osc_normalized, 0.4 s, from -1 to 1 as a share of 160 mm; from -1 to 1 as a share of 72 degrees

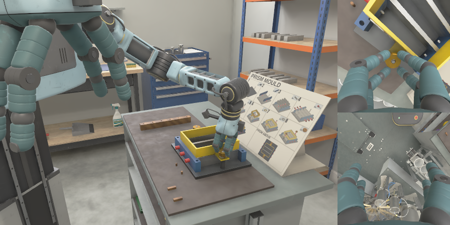R 426 -199 454, 0 0 -100, 0 100 0, 112, tips 19 -66 131, 19 66 131, -19 66 131, -19 -66 131. L 430 391 99, -14 13 -98, 6 99 13, 11, tips 18 14 131, 19 -14 131, -19 -14 131, -19 14 131. Base. Camera 631 -369 539, -44 82 -37, 89 46 -3

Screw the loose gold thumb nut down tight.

[0.000, 0.000, 0.000, 0.000, 0.000, 0.000, -1.00, 0.000, 0.000, 0.000, 0.000, 0.000, 0.000, 0.000, 0.000, 0.000, 0.000, 0.000, 0.000, 0.002, -0.001, -0.063, 0.084, -0.080, 0.591, 0.79, 0.000, 0.000, 0.000, 0.000, 0.000, 0.000, 0.000, 0.000, 0.000, 0.000, 0.000, 0.000, 0.000, 0.000, 0.000]
